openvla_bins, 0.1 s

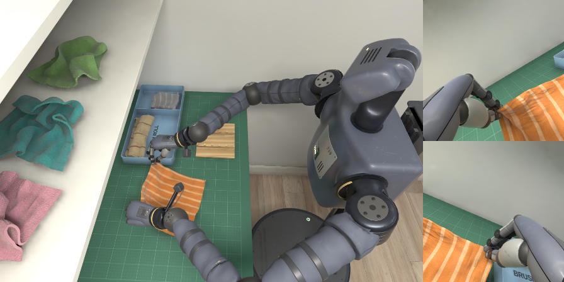R -222 77 1160, -40 70 59, -91 -37 -19, 0, tips 15 41 125, 24 47 124, 7 51 126, -10 43 56, -22 42 51. L -255 242 1029, -31 33 89, 91 37 19, 0, tips 13 -39 125, 24 -45 124, 7 -49 125, -10 -43 56, -22 -42 51. Base. Camera 1840, 0 -63 -78

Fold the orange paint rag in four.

133 129 128 128 128 128 0 128 128 128 128 128 128 128 128 128 128 128 128 128 128 128 133 129 128 128 128 128 0 128 128 128 128 128 128 128 128 128 128 128 128 128 128 128 128 128 128
